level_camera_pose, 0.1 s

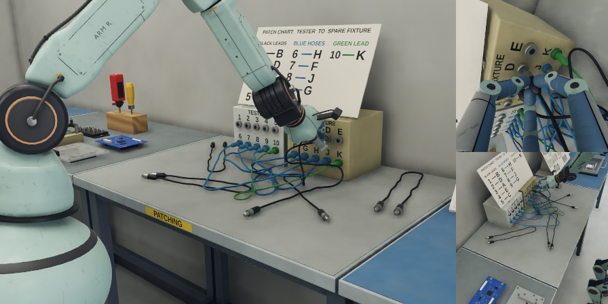R 218 298 1202, 50 54 67, -48 82 -31, 9, tips 0 -11 146, 11 4 143, -13 4 144. Base. Camera 415, -1 26 97, 100 4 0
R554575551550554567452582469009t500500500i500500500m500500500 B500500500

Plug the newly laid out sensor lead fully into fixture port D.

R554575551550554567452582469000t500504498i484496491m516496490
